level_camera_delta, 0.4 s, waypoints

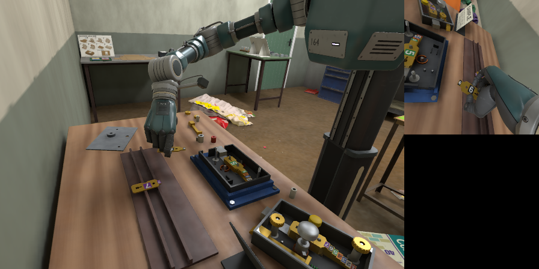R -76 308 501, 0 100 3, 2 3 -100, 12, tips 17 28 107, 18 65 108, 6 44 66, -10 42 59, -22 40 54. Base. Camera 361, 2 45 89, 100 -4 0

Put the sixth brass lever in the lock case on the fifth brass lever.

R578489498502557498496t500502498i500496499m500500500r500500501l501500500 B500500500
